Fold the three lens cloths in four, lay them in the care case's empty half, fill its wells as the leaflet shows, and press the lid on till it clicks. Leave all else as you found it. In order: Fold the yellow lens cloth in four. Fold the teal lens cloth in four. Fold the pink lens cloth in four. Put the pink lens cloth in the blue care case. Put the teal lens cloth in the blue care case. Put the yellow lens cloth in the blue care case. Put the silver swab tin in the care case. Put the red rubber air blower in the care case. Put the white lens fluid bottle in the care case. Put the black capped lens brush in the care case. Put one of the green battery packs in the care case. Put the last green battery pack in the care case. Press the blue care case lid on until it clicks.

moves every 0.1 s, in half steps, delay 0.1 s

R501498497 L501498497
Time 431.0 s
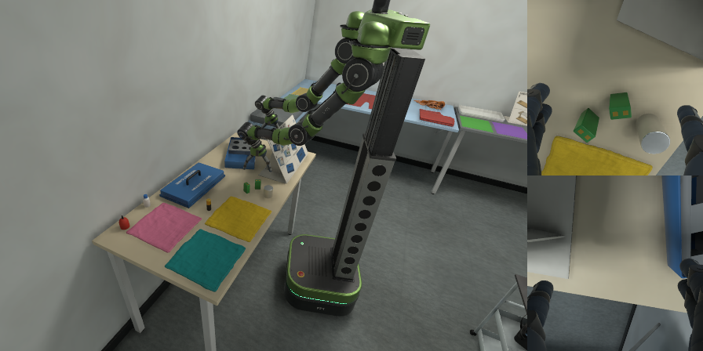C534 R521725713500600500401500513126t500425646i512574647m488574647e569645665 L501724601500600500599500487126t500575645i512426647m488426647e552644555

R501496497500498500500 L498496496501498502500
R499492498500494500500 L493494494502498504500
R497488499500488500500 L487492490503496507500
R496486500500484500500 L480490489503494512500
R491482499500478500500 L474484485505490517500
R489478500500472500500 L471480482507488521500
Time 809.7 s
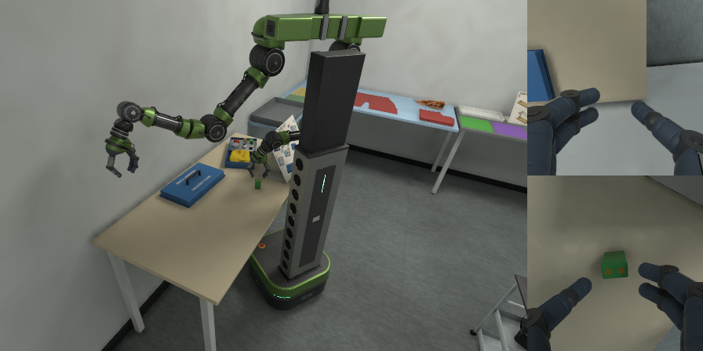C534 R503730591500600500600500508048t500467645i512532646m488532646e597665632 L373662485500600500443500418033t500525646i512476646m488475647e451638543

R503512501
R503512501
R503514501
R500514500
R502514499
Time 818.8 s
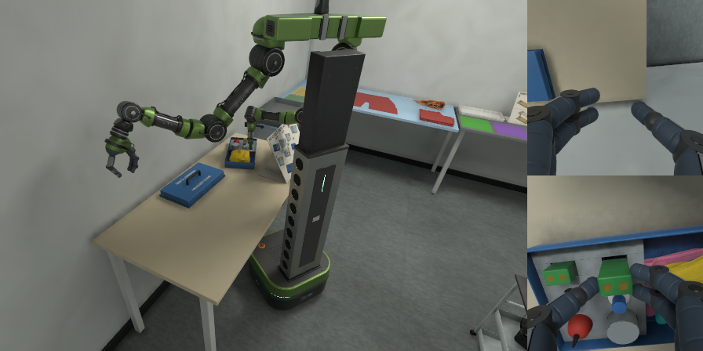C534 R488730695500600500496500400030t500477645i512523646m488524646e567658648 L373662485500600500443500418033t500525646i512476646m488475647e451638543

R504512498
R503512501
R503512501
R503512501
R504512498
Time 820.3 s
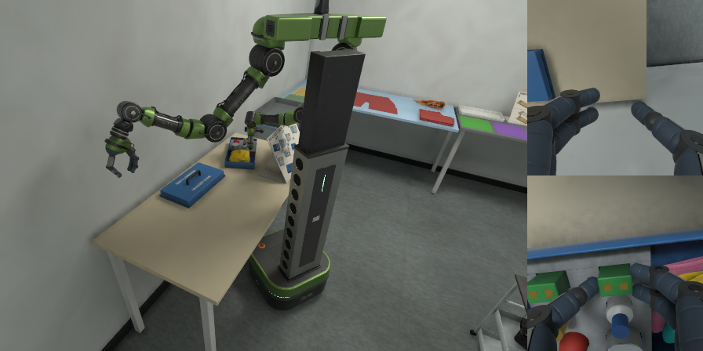C534 R488738695500600500496500400030t500476645i512523646m488524646e565657648 L373662485500600500443500418033t500525646i512476646m488475647e451638543

hold
R504502500t500505499i500495499m500496499
Rt500501500i500499500m500499500
Rt500499500i500501500m500501500
Rt500498500i500502500m500502500
Rt500497500i500503500m500503500
hold
Rt500498500i500502500m500501500
Rt500498500
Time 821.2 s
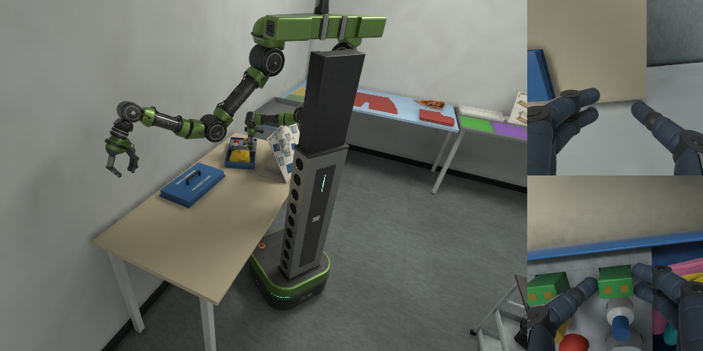C534 R488739695500600500496500400039t500472645i512527647m488527646e565657649 L373662485500600500443500418033t500525646i512476646m488475647e451638543

Ri500501500m500500501
Rm500501501
R502496499
R502490499
R502484499
R504474498
R504464498
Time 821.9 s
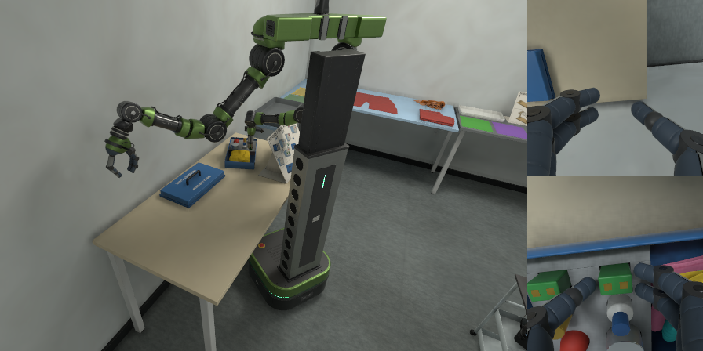C534 R488736695500600500496500400039t500471645i512527647m488528647e565657648 L373662485500600500443500418033t500525646i512476646m488475647e451638543

R502456499
R504456498
R504470498
hold
hold
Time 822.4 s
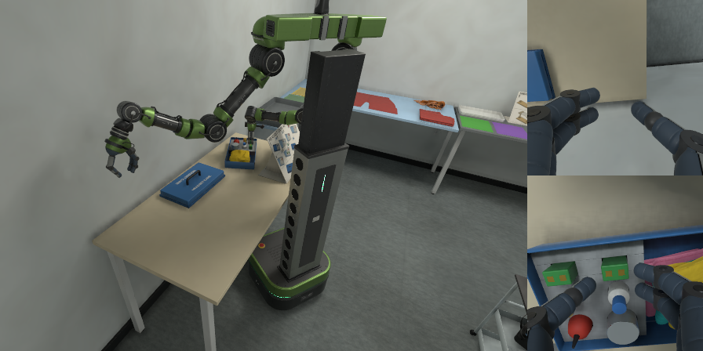C534 R488729695500600500496500400039t500471645i512527647m488528647e567658647 L373662485500600500443500418033t500525646i512476646m488475647e451638543

hold
R502490499t500498500i500502500m500502500 L505502511t500502500i500498501m500499500
R502482499t500490500i500510500m500510500 L508506523501502502500t500506500i500493501m500494500
R502472499t500482500i500518500m500518500 L510510539500506500500i500494500
R502464499t500482500i500518500m500518500 L514516553500508500500
R502454499 L516520569500510500500
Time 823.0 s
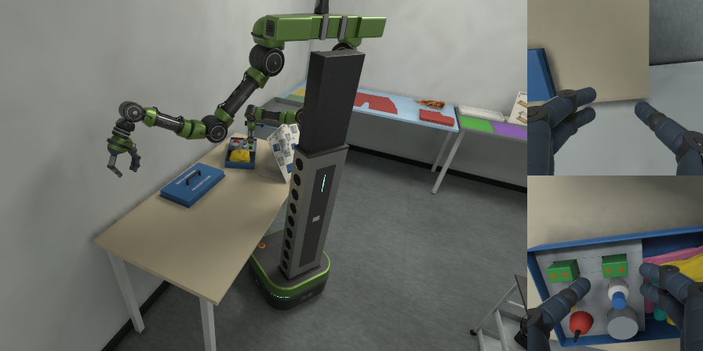C534 R488726695500600500496500400064t500459646i512540647m488540647e568658647 L373664490500600500441500419043t500531646i512471647m488471647e453642546

R504446500t500495500 L519524581500512500500
R510440509m500502500 L520528594500514500500
R518440516 L523530601500516500500
R529446527 L525532605500518500500
R537454536500498500500 L526530606500520500500
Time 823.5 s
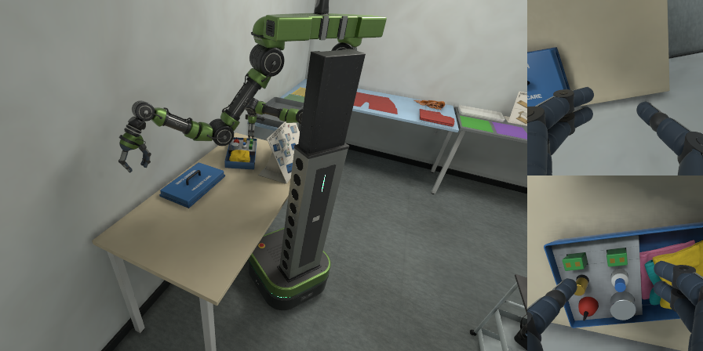C534 R489714697499600500496500400080t500451646i512548647m488548647e570659647 L377670509500600499433499425045t500531646i512470646m488470647e461651558

R544462542 L528532606502520499500
R546468546 L531532604502520499500
R546472548500498500500 L533532603503520501500
R547474549 L535532602501520502500
R548476551500496500500 L537532602500522500500
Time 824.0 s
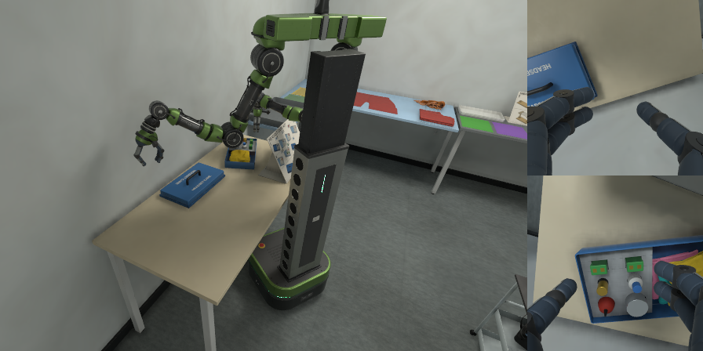C534 R499706708500600500498500400080t500451646i512548647m488548647e575660649 L384678535499600500422499438045t500531646i512470646m488470647e473659569

R548478551 L541532602500522500500
R547480549502496499500 L545530600502524499500
R548482551 L547532600502524499500
R548484551500498500500 L548532597502524499500
R546484552500498500500 L548532597500524500500
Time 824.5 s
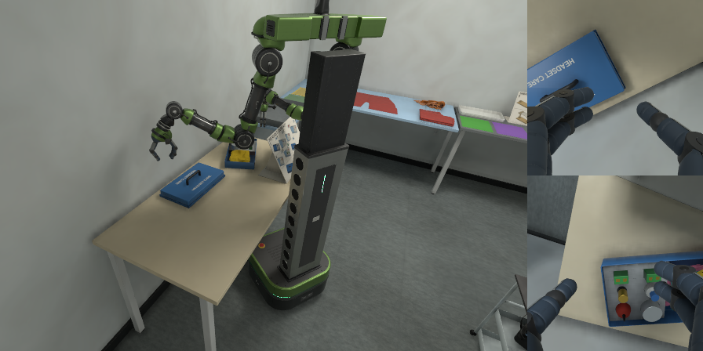C534 R508702718500600500500500400080t500451646i512548647m488548647e578661651 L392684555500600499413499451045t500531646i512470646m488470647e487663576

R546484552500496500500 L548530597500526500500
R546484552 L549530599500528500500
R547484554 L550530598502528499500
R547484554500498500500 L550532598502530499500
R547486554502496499500 L550532596503532501500
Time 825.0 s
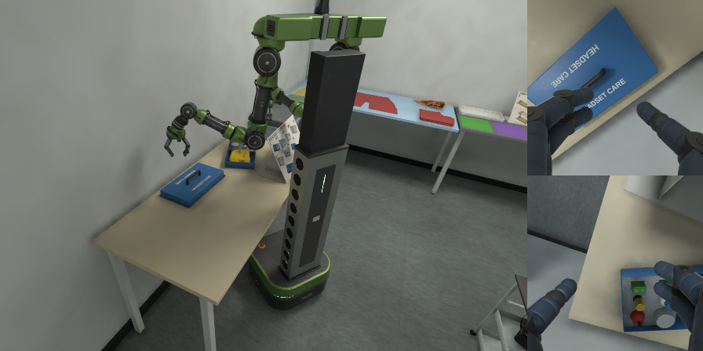C534 R519699731500600500502500400080t500451646i512548647m488548647e580661655 L403692579500600499404499472045t500531646i512470646m488470647e501665579

R547488554 L550532596502532499500
R545488555500496500500 L550530596502534499500
R545488555 L550530598502534499500
R545490555501496502500 L550530598501536502500
R545492555 L550532598501536502500
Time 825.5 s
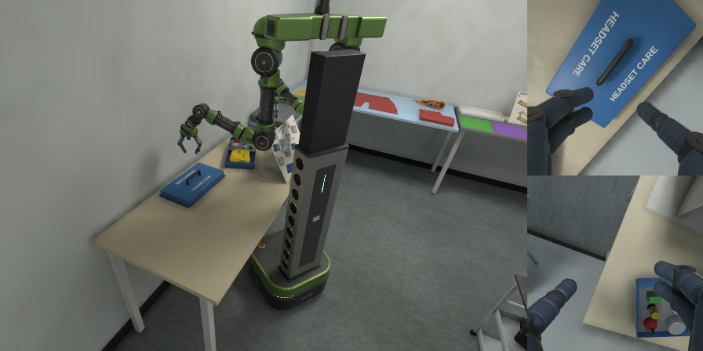C534 R529697743500600500505500400080t500451646i512548647m488548647e582660660 L413699601500600499400499497045t500531646i512470646m488470647e511665577

R545492555502496499500 L552532595502538499500
R542492554 L551530594502538499500
R542492552 L551528589502538499500
R538496549500498500500 L549528584502536499500
R536496543 L542524573502530499500
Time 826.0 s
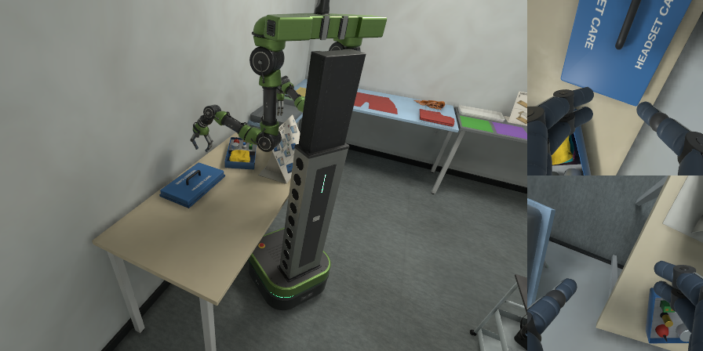C534 R537695754500600500507500400080t500451646i512548647m488548647e583658666 L423705619499600499403500523045t500531646i512470646m488470647e515665574

R528496536 L535520561502526499500
R523498527500498500500 L529514547502520499500
R517498519 L521510534502516499500
R511498511 L512506519
hold
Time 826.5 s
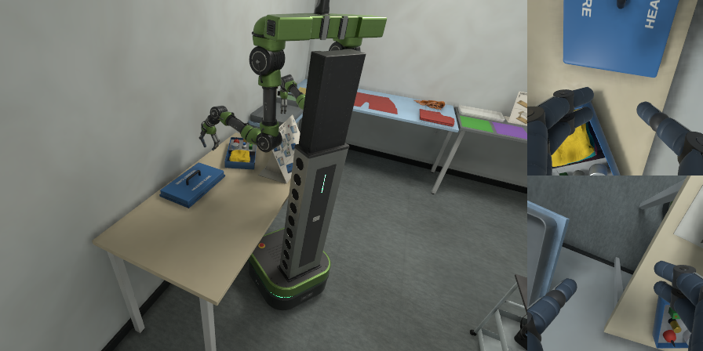C534 R542695762500600499509499400080t500451646i512548647m488548647e583657669 L430710632500600500408500540045t500531646i512470646m488470647e514665573

hold
L501498497
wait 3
R501498497
R500498496 L500500496
hold
hold
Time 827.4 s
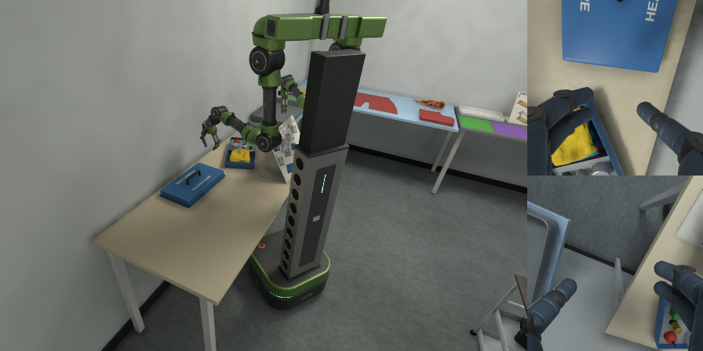C534 R542695762500600500509500400080t500451646i512548647m488548647e583657669 L430710632500600500408500540045t500531646i512470646m488470647e515665573

hold
hold
B498503500
B492511500
B483523500
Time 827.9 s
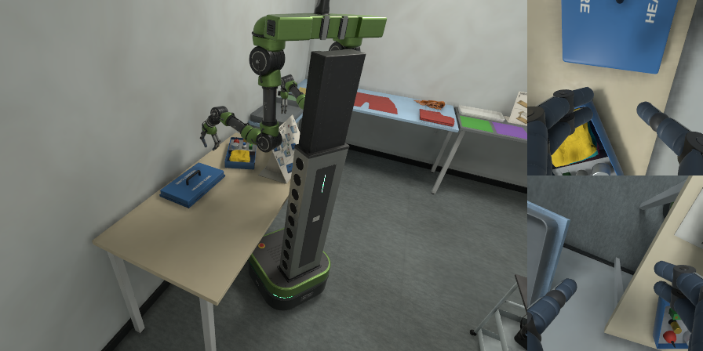C534 R542696760500600499509499400080t500451646i512548647m488548647e582657667 L429710630500600500408500540045t500531646i512470646m488470647e514665571

B475534500
L494500485 B470543500
B467547500
B466548500
B467545500
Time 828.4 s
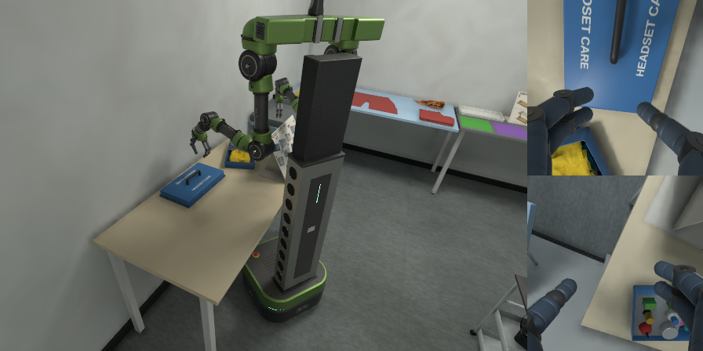C534 R529694733500600500509500400080t500451646i512548647m488548647e571657642 L417710603500600500408500540045t500531646i512470646m488470647e502665545

B472540500
B479531500
B486519500
B494507500
hold
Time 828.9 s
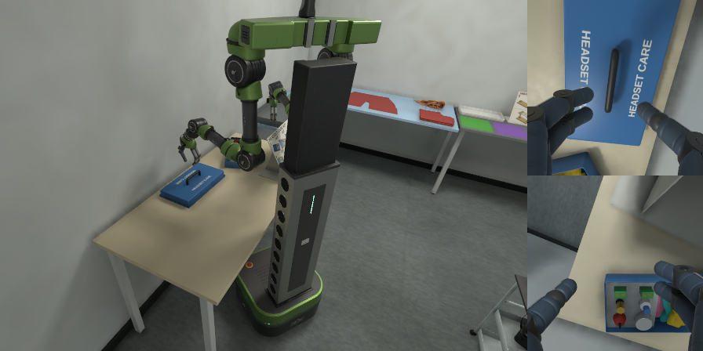C534 R522695717500600500509500400080t500451646i512548647m488548647e564657626 L409710587500600500408500540045t500531646i512470646m488470647e495665529

hold
hold
hold
hold
hold
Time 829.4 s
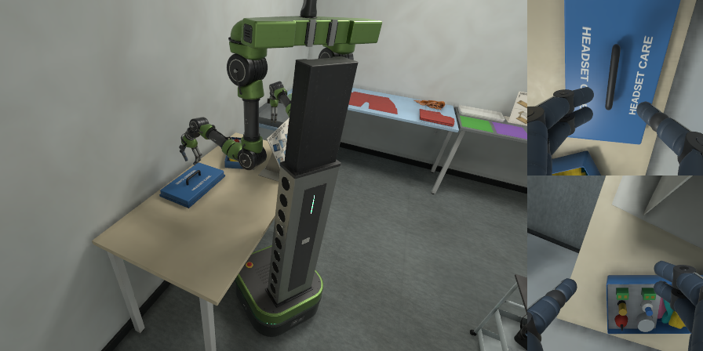C534 R523695719500600500508500400080t500451646i512548647m488548647e564657626 L410710589500600500408500540045t500531646i512470646m488470647e495665530

hold
hold
hold
hold
hold
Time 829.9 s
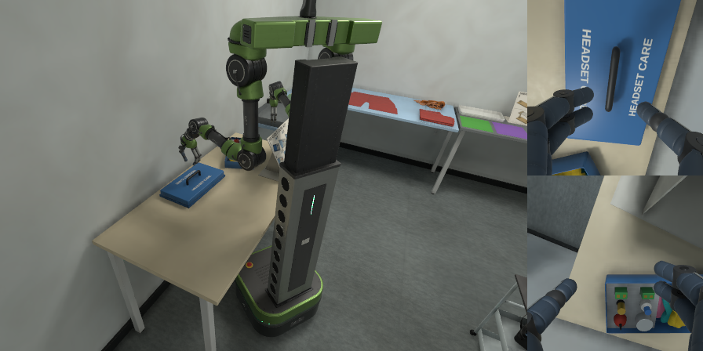C534 R523695718500600500508500400080t500451646i512548647m488548647e564657626 L410710588500600500408500540045t500531646i512470646m488470647e495665529

hold
L503506497
L504514498500502500500
L506528499500504500500
L507538501500506500500
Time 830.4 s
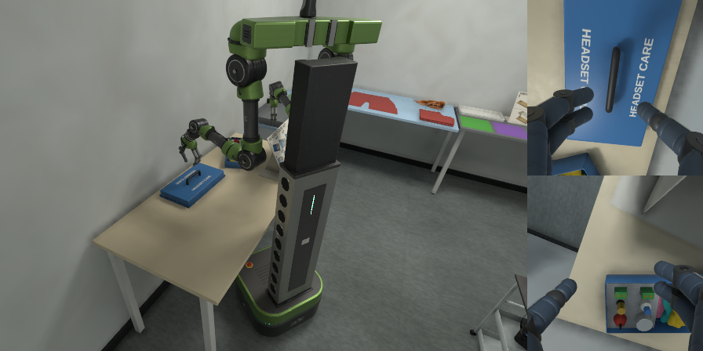C534 R523695718500600500509500400080t500451646i512548647m488548647e564657626 L410712588500600500409500541045t500531646i512470646m488470647e495665529

L509548501500506500500
L508554499
L506558499
L504558498
L502554499
